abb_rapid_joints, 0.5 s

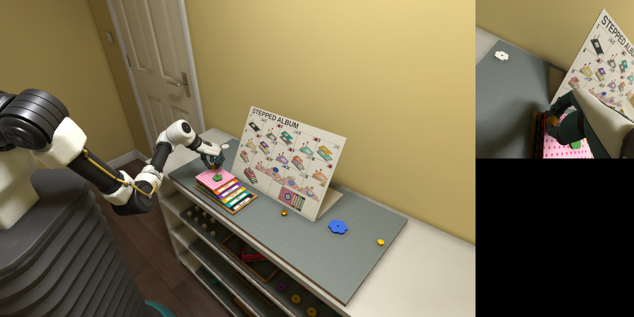R joints 14 13 85 -19 -82 63, 476 -411 884, 1 1 -100, 44 -90 0, 12, tips 14 33 124, 24 59 125, 6 61 125, -10 42 56, -22 42 51. Torso joints 440. Base. Camera -468 -675 1558, 82 14 -56, 11 -99 -8
MoveAbsJ [14.0,13.4,85.5,-19.3,-81.5,62.9], vmax, fine, tool0;
g_MoveTo 12.4;
Set_thumb [14.4,32.6,124.4];
Set_index [24.1,59.2,125.4];
Set_middle [6.2,60.8,125.2];
Set_ring [-9.7,42.1,56.3];
Set_little [-21.9,41.6,51.4];
Set_torso [439.5];
Set_base [0.0,0.0,0.0];

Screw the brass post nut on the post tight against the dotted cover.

MoveAbsJ [35.8,8.8,52.6,-25.7,-106.1,115.2], vmax, fine, tool0;
g_MoveTo 0.3;
Set_thumb [18.0,51.6,117.6];
Set_index [21.8,49.5,122.2];
Set_middle [5.8,51.9,121.5];
Set_ring [-9.8,42.5,55.8];
Set_little [-21.3,40.8,52.2];
